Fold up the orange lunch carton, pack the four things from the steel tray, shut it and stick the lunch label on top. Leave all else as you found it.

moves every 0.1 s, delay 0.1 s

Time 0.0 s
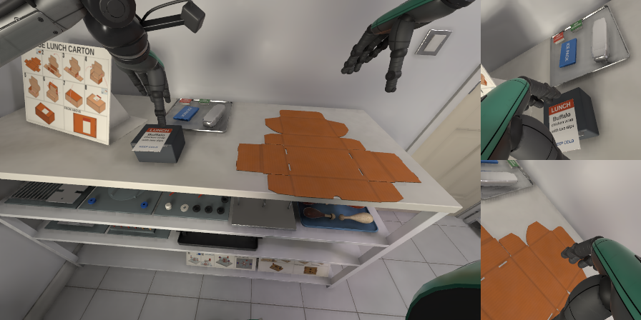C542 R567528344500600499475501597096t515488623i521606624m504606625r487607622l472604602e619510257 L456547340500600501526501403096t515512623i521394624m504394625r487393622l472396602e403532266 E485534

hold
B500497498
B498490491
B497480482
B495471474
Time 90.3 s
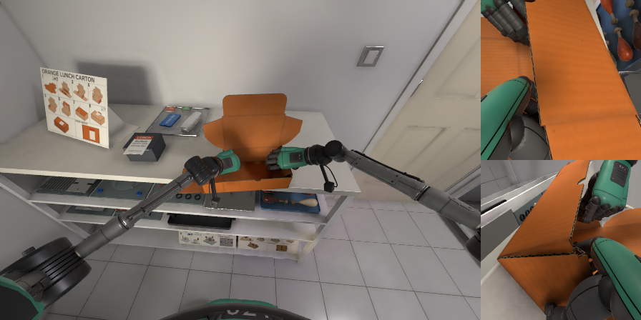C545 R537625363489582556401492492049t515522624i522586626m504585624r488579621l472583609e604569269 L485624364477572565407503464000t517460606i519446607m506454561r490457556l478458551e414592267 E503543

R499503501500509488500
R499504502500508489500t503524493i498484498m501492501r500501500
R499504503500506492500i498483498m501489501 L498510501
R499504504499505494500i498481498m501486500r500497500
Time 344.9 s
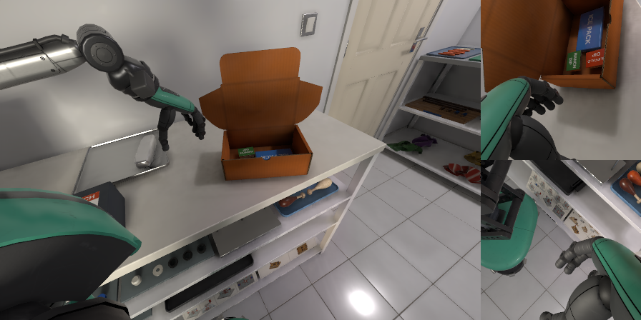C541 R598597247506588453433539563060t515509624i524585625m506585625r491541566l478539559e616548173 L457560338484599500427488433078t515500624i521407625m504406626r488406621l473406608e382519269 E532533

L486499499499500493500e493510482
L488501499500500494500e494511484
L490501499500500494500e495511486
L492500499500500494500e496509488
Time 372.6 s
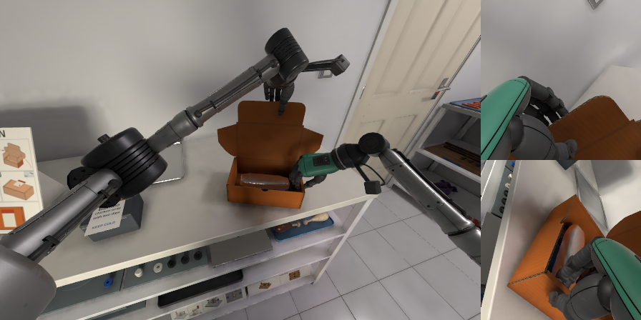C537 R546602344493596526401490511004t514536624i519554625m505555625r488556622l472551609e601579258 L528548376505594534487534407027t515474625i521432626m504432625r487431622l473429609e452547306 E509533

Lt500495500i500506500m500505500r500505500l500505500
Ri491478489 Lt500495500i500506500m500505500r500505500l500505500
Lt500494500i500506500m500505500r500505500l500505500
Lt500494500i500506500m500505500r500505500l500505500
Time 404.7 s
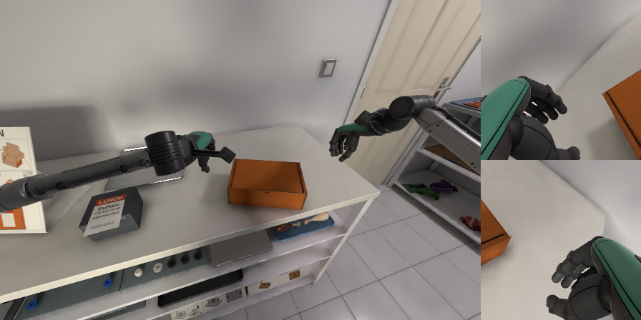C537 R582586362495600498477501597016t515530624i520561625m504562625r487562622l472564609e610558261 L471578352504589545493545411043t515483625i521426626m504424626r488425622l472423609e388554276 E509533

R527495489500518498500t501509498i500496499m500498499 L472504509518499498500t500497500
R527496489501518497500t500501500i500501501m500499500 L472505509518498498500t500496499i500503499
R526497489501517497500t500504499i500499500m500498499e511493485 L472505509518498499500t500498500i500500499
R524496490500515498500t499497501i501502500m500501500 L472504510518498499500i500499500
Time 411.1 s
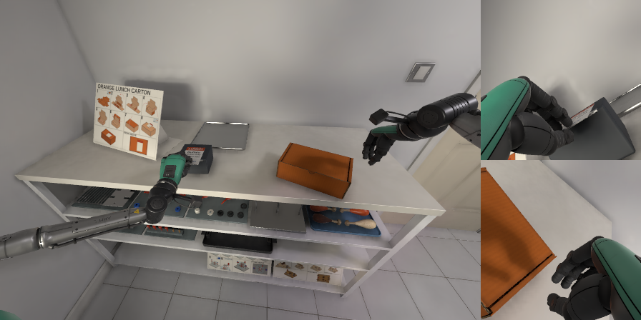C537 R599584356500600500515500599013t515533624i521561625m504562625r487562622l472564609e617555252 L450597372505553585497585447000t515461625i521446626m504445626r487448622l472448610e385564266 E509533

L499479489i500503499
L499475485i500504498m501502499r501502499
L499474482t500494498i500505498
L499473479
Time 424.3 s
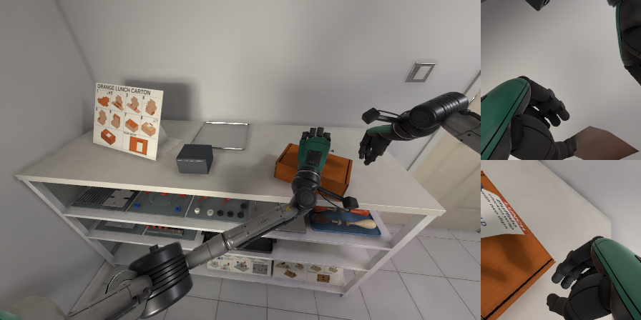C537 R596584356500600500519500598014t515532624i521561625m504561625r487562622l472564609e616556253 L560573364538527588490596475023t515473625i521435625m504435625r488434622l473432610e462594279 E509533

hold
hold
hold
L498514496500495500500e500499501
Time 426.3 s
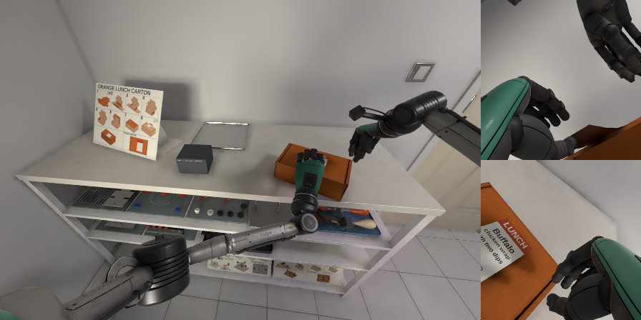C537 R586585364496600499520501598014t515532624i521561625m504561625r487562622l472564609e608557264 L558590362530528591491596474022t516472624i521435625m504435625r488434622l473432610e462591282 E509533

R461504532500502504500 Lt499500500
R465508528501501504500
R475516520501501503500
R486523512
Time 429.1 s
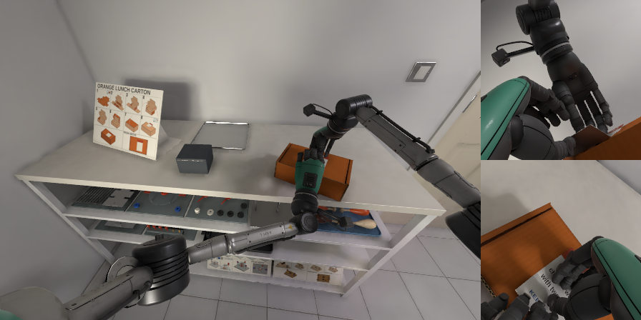C537 R564596372487597478513523596013t515532624i521560625m504560625r487562622l472564609e590558278 L558590362530528591491596474022t515472624i521435625m504435625r488434622l473432610e462591282 E509533

Rm500502501
Ri501502501
hold
Rm499503501
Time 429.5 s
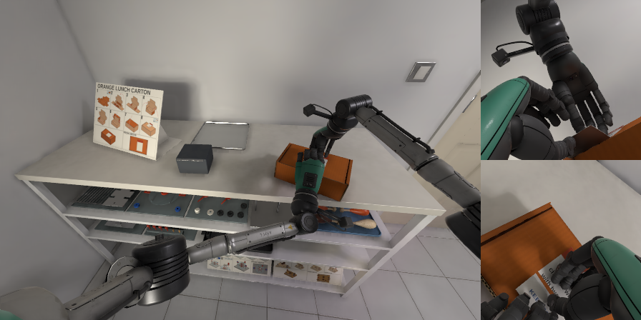C537 R564596372487597478513523596013t515532625i521560625m504560625r487562622l472564609e590558278 L558590362530528591491596474022t515472624i521435625m504435625r488434622l473432610e462591282 E509533

Ri500503500
hold
Rm500503502
R500504500
R500506500m500504502
R500507500
Ri500503501
Rm500505503 L500500500
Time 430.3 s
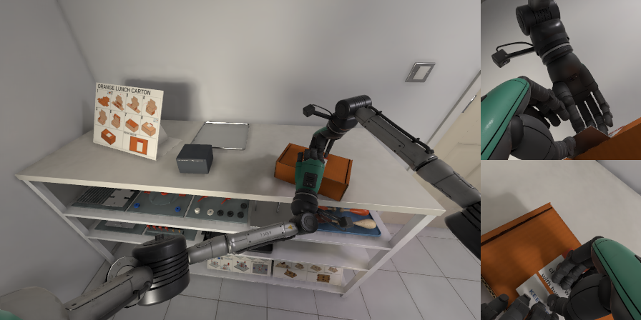C537 R564596372487597479513523596013t515532625i521561625m504560624r487561621l472564609e590558279 L558590362530528591491596474022t515472624i521435625m504435625r488434622l473432610e462591283 E509533

Rr501501500 L499500499
R501507499m500506503 L498501498
Rr500502500 L498501497
L498500497
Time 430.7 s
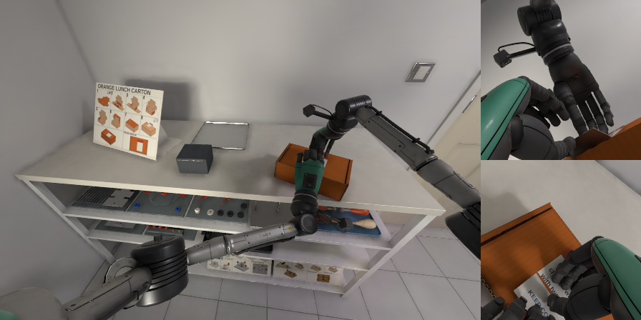C537 R564596372487597479513523596013t515532625i521561625m504560624r488562621l472564609e591558278 L558590361530528591491596474022t515472624i521435625m504435625r488434622l473432610e461591282 E509533

Ri500504502m500507504
hold
Rm500508504
Rr500499500
hold
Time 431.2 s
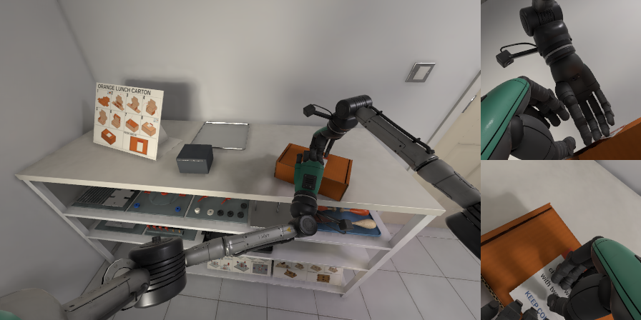C537 R564596372487597479513523597013t515532625i521561626m504560625r488562621l472564609e591558279 L557590360530528591491596474022t515472624i521435625m504435625r488434622l473432610e461592282 E509533

Rm500508503
Ri499505501 L501501502
Rm500509504
Rm500509503
Ri500505500
hold
Rm500509504 L500500501
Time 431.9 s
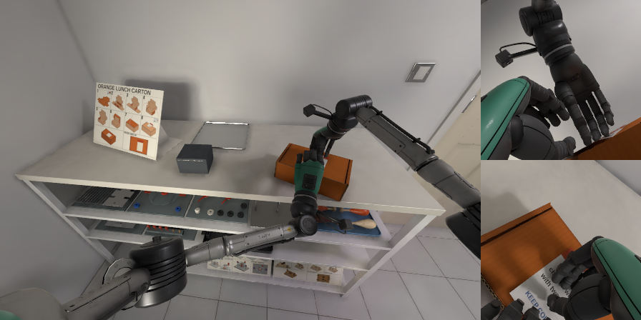C537 R564596372487597479513523597014t515532625i520561625m504561625r488562621l472564609e591558279 L557590361530528591491596474022t515472624i521435625m504435625r488434622l473432610e461591282 E509533

L491496490
Ri501504501m500510504 L478491477t500502500i500498500m500498500r500498500l500498500
L466489486497505501500t500508500i500492500m500492500r500493500l500493500
Ri501504502 L459490507495510502500t500513500i500487500m500487500r500489500l500488500e443495507
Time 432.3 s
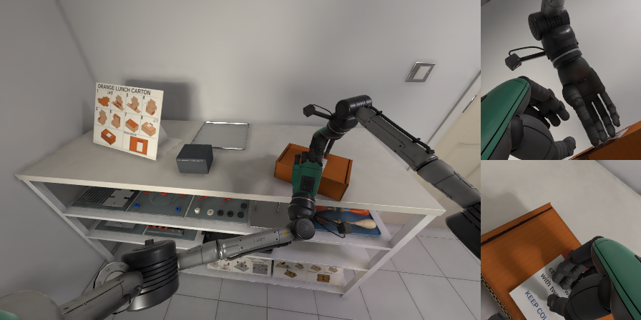C537 R564596372487597479513523596014t515532625i521562625m504560624r488562621l472564609e590558279 L551587354531528591491596473024t515473624i521434625m504434625r488433622l473431610e449595281 E509533

Rm499510505 L457492524493514503500t500512500i500488500m500488500r500489500l500489499e441484512
Ri500502502 L459493531492515504500t500500501i500500499m500500499r499500500l500500499e444478512
L461493534492515504500t500501500i500499500m500499500r500498500l500499500e451474511
Ri501503501 L462491536492515504500t500506500i500494500m500494500r500493500l500496500e458471510
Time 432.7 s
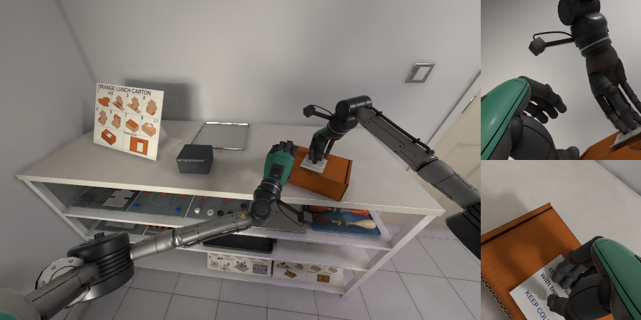C537 R564596372487597479513523597014t515532625i521561626m504561625r488562621l472564609e591558279 L534584363546539580480592467043t515482625i521424625m504424625r487424622l473422609e426586286 E509533

Rm500511504 L467489538493512504500t500514499i500486500m500486500r500486500l500487500e469471510
Ri501503500 L472488539493509505500t500517500i500484500m500484500r500484500l500485498
L480489534494506504500
Ri500503500 L485491526496504503500l500495498
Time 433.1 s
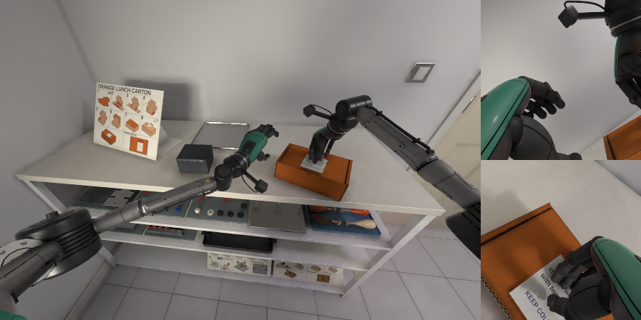C537 R564596372487597479513523596014t515532625i521562626m504560625r488562621l472564609e591558279 L521579378555550567468587462073t515497624i521409626m504409625r487409622l473408608e417575290 E509533

Rm499512504 L491496515498502502500
hold
hold
Rm499512504
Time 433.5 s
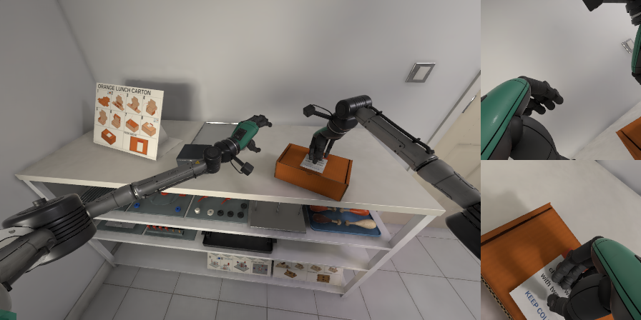C537 R564596372487597479513523596014t515532625i521562625m504561625r488562621l472564609e591558279 L518578383556553564465585460080t515501624i521406625m504406625r487406622l473405607e416572291 E509533

Rm500512504
Ri500502501
Rm500513505
Ri500501501 L502502501
hold
Ri500501500
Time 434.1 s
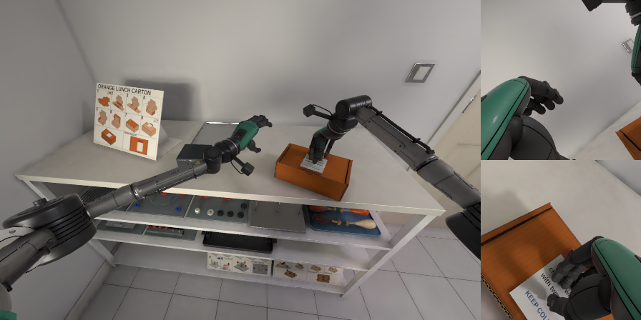C537 R564596372487597479513523596014t515532625i521562626m504561625r488562621l472564609e591558279 L518578383556553564465585460080t515501624i521406625m504406625r488406622l472404607e416573291 E509533

hold
hold
R500501500
R499494498499501501500
R494492491500506501500i500499500m499512504
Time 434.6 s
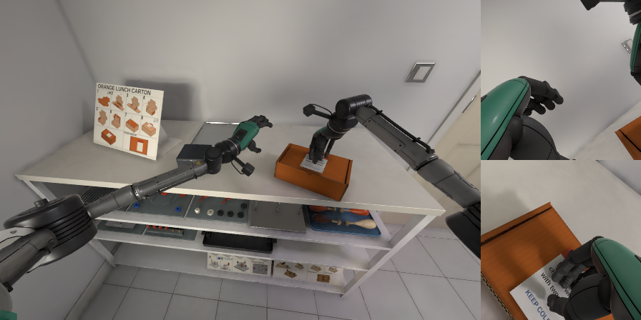C537 R564595372487597478513524596016t515532625i521563626m504564627r488562621l472564609e591557279 L518578383556553564465585460080t515501624i521406625m504406625r488406622l472404607e416573291 E509533

R488494481501510500500e515503490
R485497477501511500500
R487501480501510500500m500491497
R492508489500506500500m501488496
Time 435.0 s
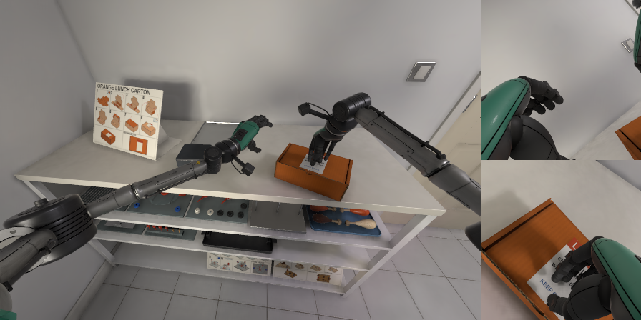C537 R558593364484597482528522594020t515532624i521562626m503572629r488562621l472564609e596560274 L518578383556553564465585460080t515501624i521406625m504406625r488406622l472404607e416573291 E509533

R498513496
R500510500
hold
hold
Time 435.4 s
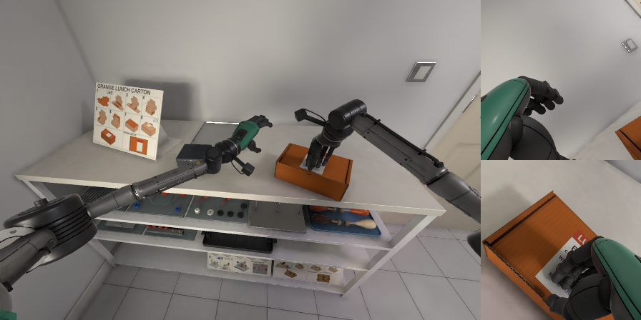C537 R558596363483597482529522593013t514532624i521561625m504560625r488562621l472564609e596561273 L518578383556553564465585460080t515501624i521406625m504406625r488406622l472404607e416573291 E509533

R507484494501499500500t501497500i500503500m500504501r500503500l500503500
R517468489503497499500t501492500i500510500m500511501r500508500l500509500
R530469483506495497500t500487500i500514500m500514500r500513500l500512500
R539482476508493496500t500483500i500516500m500516500r500512500l500516500
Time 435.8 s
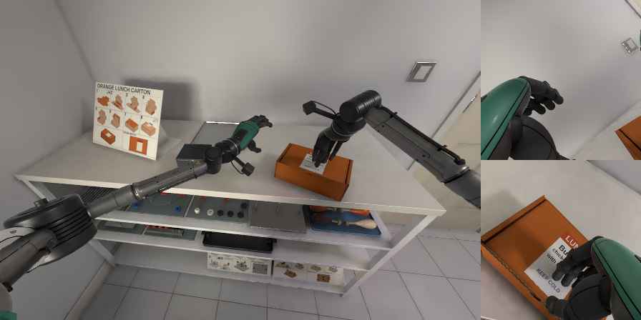C537 R565587359486598487526517595030t515525625i521570625m504570626r488570621l472572609e603559268 L518578383556553564465585460080t515501624i521406625m504406625r488406622l472404607e416573291 E509533

R544489473509492495500t500482500i500516500m500515500r500516500l500517500
R545490473509492495500t500484500i500514500m500514500r500514500l501512500e536493454
R544491473509492496500r500512500
R543491473509492496500l501501500
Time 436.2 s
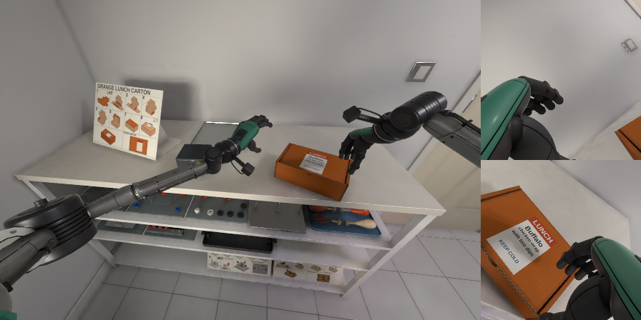C537 R584583348494600499515502599067t515505625i521588626m504588626r488587622l473589609e618556249 L518578383556553564465585460080t515501624i521406625m504406625r488406622l473404607e416572291 E509533

R543491473509492495500l500503499
R541491475508492496500
R534493479507494497500
R525495485505496497500
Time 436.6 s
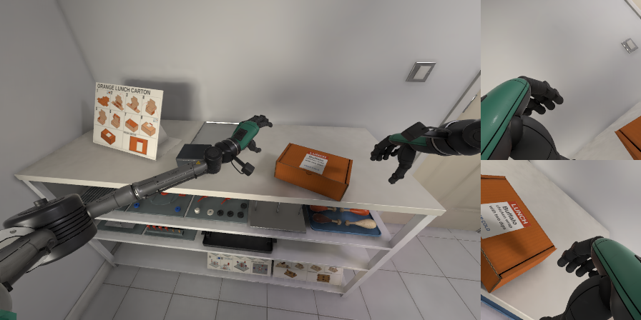C537 R601579338499599512504488599070t515504625i521589626m504589626r488590621l473591608e626549229 L518578383556553564465585460080t515501624i521406625m504406625r488406622l473404607e416572291 E509533

R513497492
R504499498501499500500
hold
hold
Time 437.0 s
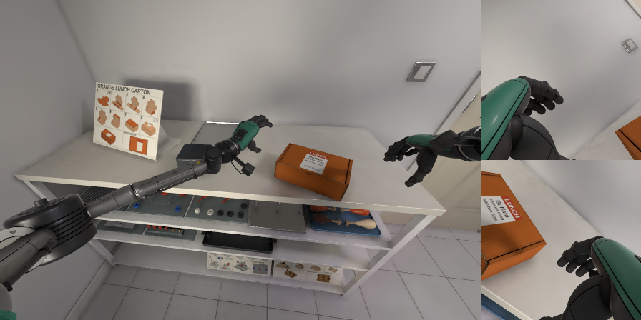C537 R605578336500599515502485599070t515504625i521589626m504589626r488590621l473592608e627547224 L518578383556553564465585460080t515501624i521406625m504406625r488406622l472404607e416572291 E509533

hold
hold
hold
hold
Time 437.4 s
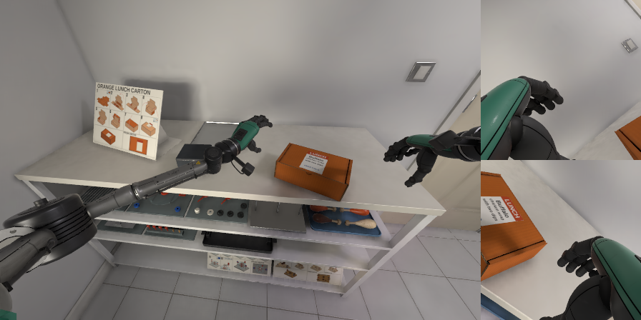C537 R605579336500599514502486599070t515504625i521589626m504589626r488590621l473592608e627547224 L518578383556553564465585460080t515501624i521406625m504406625r488406622l473404607e416572291 E509533

hold
L500500500
hold
hold
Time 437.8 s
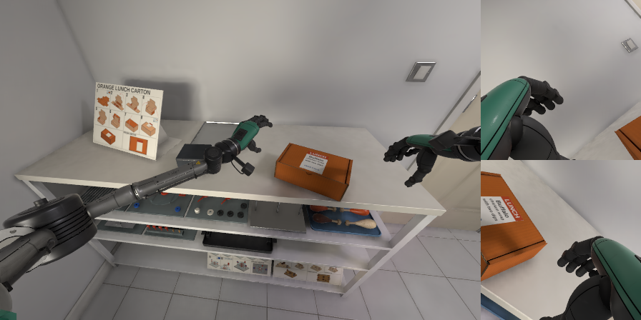C537 R605579336500599514502486599070t515504625i521589626m504589626r488590621l473592608e627547224 L518578383556553564465585460080t515501624i521406625m504406625r488406622l472404607e416572291 E509533

done
